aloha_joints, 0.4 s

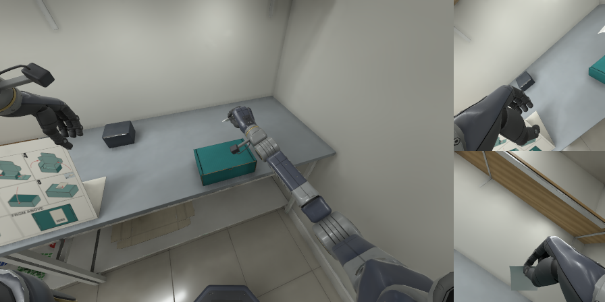R joints 17 45 -50 67 9 -1 24, 727 -10 986, 76 41 -50, 44 23 87, 0, tips 14 42 123, 17 50 125, 6 45 63, -10 43 56, -22 42 51. L joints 78 91 -51 99 79 -100 30, 440 396 1114, -6 -4 -100, -97 -24 7, 37, tips 15 -21 124, 21 -73 125, 4 -72 126, -13 -73 122, -28 -75 109. Torso joints 532. Base. Camera 115 0 1396, 71 0 -71, 1 -100 0
[1.360, 1.589, -0.890, 1.724, 1.385, -1.741, 0.532, 0.38, 0.015, -0.021, 0.124, 0.021, -0.073, 0.125, 0.004, -0.072, 0.126, -0.013, -0.073, 0.122, -0.028, -0.075, 0.109, 0.297, 0.788, -0.873, 1.173, 0.160, -0.025, 0.421, 0.00, 0.014, 0.042, 0.123, 0.017, 0.050, 0.125, 0.006, 0.045, 0.063, -0.010, 0.043, 0.056, -0.022, 0.042, 0.051, 0.532, 0.000, 0.000, 0.000]

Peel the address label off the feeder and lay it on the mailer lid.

[1.303, 1.516, -0.936, 1.763, 1.364, -1.676, 0.443, 0.39, 0.015, -0.021, 0.124, 0.021, -0.073, 0.125, 0.004, -0.073, 0.126, -0.013, -0.073, 0.122, -0.028, -0.076, 0.109, 0.407, 0.733, -0.975, 1.330, 0.258, -0.103, 0.494, 0.00, 0.020, 0.067, 0.110, 0.023, 0.021, 0.107, 0.006, 0.044, 0.063, -0.010, 0.043, 0.056, -0.021, 0.042, 0.051, 0.532, 0.000, 0.000, 0.000]
